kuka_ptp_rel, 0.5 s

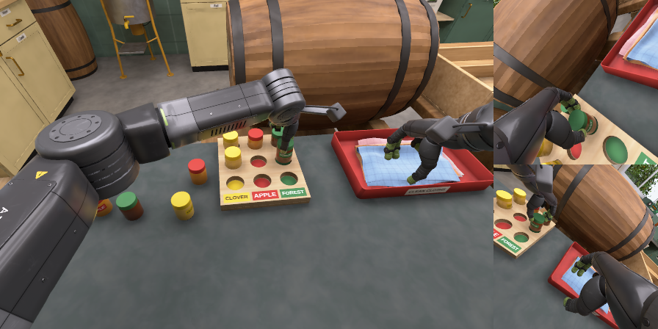R joints 89 83 -74 124 -107 69 -141, 435 -341 152, -1 0 -100, 100 9 -1, 52, tips 14 13 124, 24 79 125, 7 80 125, -10 41 66, -22 40 59. L joints 91 -2 -87 66 56 -67 54, 586 -136 88, 0 0 -100, -94 34 0, 37, tips 15 -21 124, 24 -72 125, 6 -73 125, -10 -43 56, -22 -42 51. Torso joints 244. Base. Head -3 42. Camera 118 -8 512, 68 -4 -73, -5 -100 0

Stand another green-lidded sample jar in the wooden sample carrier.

R: GRIP(52.1)
L: PTP_REL {A1 -0.55, A2 0.03, A3 -0.26, A4 0.14, A5 -0.54, A6 0.31, A7 0.34}
L: GRIP(22.2)
